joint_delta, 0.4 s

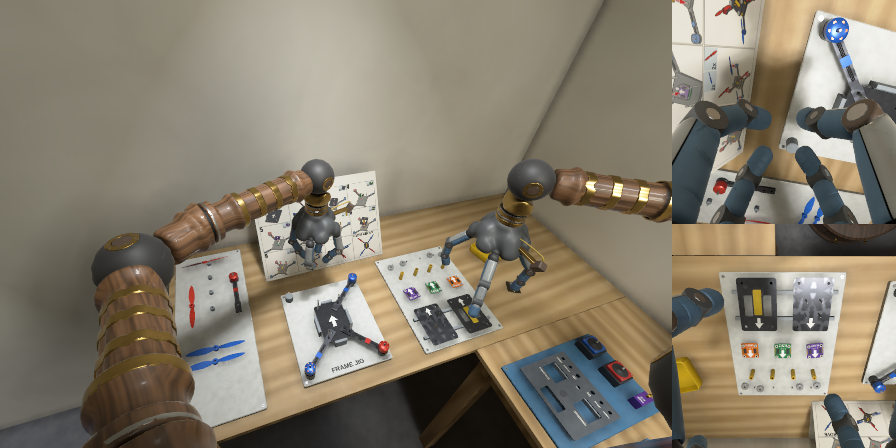R joints 82 89 -95 134 86 -87 7, 475 -381 230, 0 0 -100, 71 71 0, 150, tips 0 -88 179, 146 0 157, 0 82 179, -146 0 157. L joints 18 77 -91 83 77 -87 124, 722 -20 137, 0 0 -100, -53 -85 0, 42, tips 0 31 179, 31 0 179, 0 -31 179, -31 0 179. Torso joints 430. Base. Camera 116 170 852, 68 -28 -68, -33 -94 6

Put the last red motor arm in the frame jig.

R501502503500503499499486t500509500i500500500m500496499r500500500 L584531493495533501244501t500500500i501500500m500500500r500500500 T497 B500500500
